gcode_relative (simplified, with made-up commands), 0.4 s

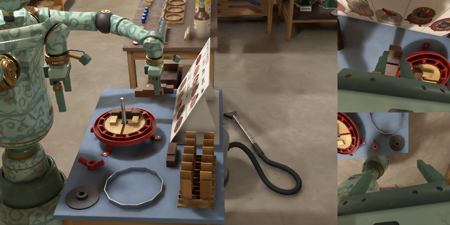R 303 -367 1182, 0 0 -100, 0 -100 0, 110. L 578 74 942, 1 0 -100, -16 -99 0, 29. Base. Camera 602 -1648 1915, 1 85 -53, 100 -4 -4

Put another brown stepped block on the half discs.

T2 G91 G1 X-39.3 Y-72.3 Z67.2 A0.1 B0.1 C1.3 S0.2
